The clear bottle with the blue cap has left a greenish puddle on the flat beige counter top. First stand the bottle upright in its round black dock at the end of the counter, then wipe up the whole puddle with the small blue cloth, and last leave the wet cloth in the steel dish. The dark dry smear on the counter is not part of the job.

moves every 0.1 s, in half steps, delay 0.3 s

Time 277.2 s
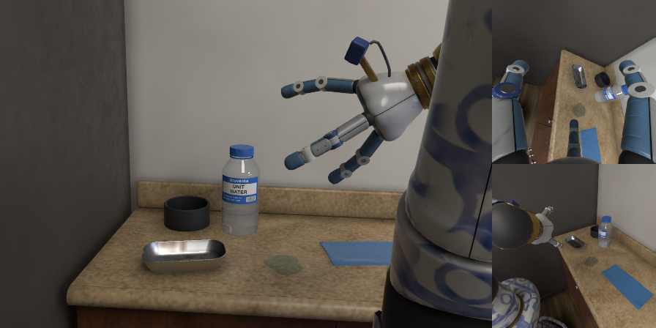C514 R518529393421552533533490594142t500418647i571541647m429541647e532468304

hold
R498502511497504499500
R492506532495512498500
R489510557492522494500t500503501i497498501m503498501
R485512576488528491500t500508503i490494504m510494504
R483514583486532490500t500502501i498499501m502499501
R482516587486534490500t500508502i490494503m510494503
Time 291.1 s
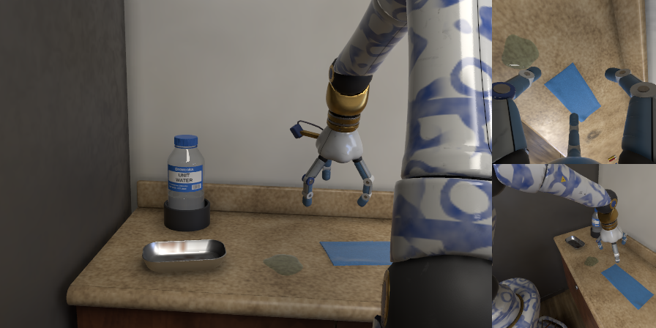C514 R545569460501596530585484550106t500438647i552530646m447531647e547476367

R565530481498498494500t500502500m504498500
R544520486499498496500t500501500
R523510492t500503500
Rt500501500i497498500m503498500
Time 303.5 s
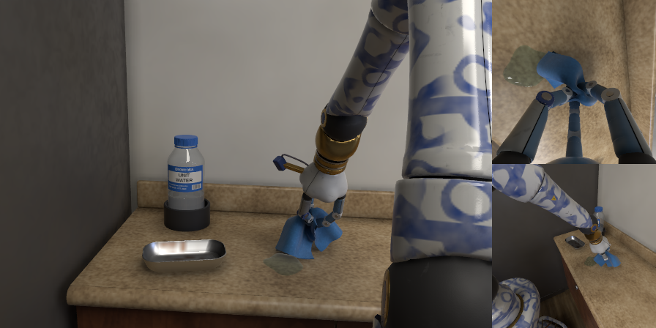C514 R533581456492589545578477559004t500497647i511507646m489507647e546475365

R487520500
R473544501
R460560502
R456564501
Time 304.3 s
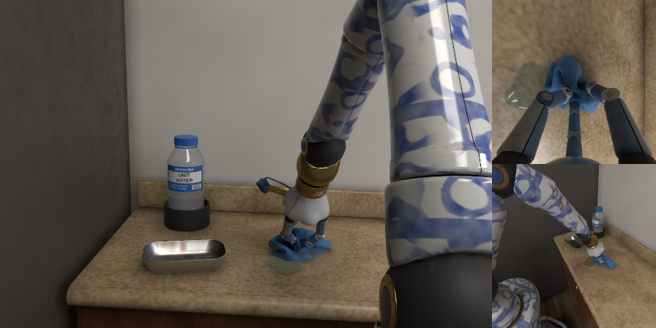C514 R524595457492589545578478559004t500497647i511507646m489507647e540479372

R443508459
R455508446
R480508433
R504506428
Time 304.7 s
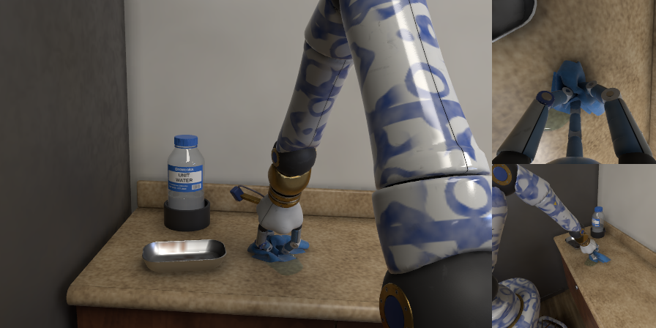C514 R511597453492588546578477559003t500498646i511507646m490509646e529480373

R524506432
R540506439497500499500
R553506453
R564506471
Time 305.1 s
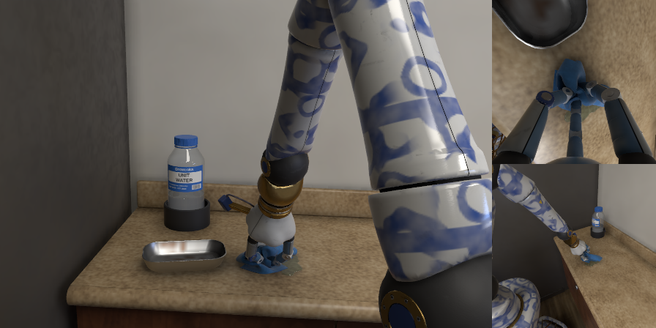C514 R508597440491588546578477559003t500498646i511507646m491510646e523476365

R568504499
R564504526
R554504549
R539504561
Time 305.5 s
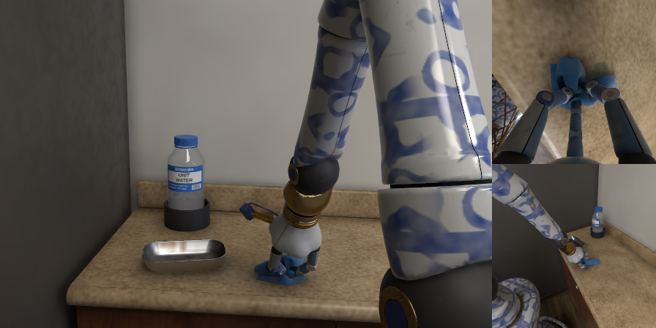C514 R521597432492588546577476559003t500497646i511507646m491509646e533473360

R518504568
R498504571
R477506568
R462504554e484522533
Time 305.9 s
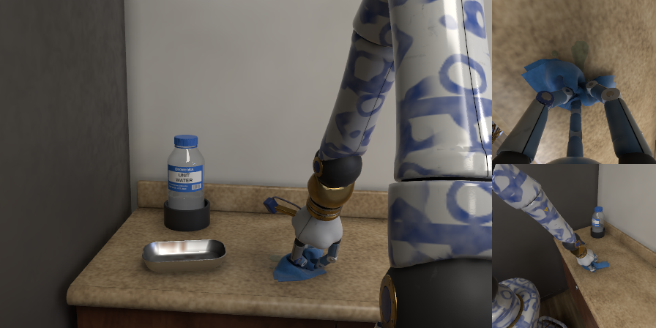C514 R529597443492589545578477559003t500497646i511507646m491510646e541476367

R446504528
R437504501
R437504474
R452504454
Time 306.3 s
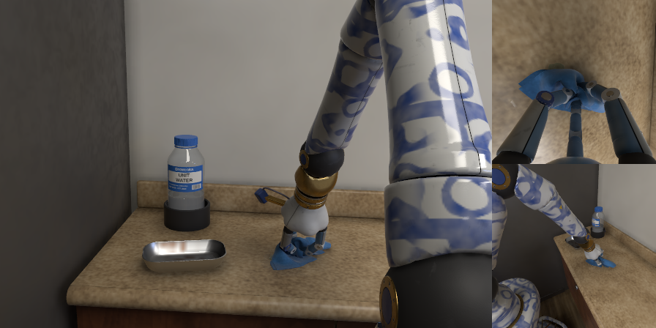C514 R521597454492589545578477559003t500498646i511507646m491510646e538480373

R477504440
R501504438
R527504444
R544504457
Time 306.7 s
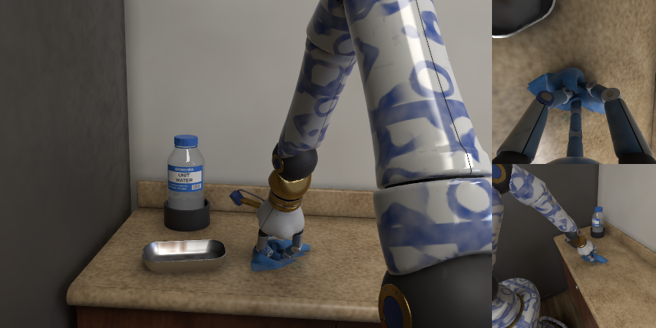C514 R512597448492589546577477559003t500498646i511507646m491510646e530478370

R550504486
R550504514
R536504534
R518504545
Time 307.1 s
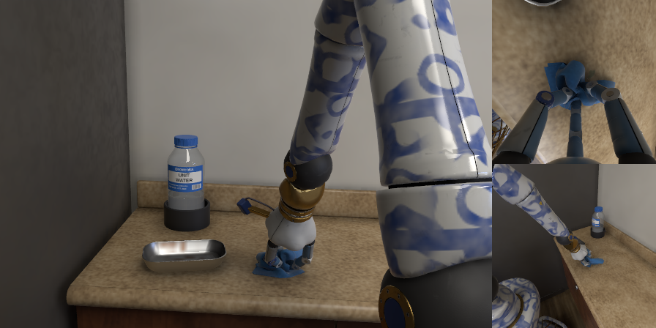C514 R518597438492588546577477559003t500497646i511507646m491510646e532474364

R497504546
R482504538
R471504519
R468504499
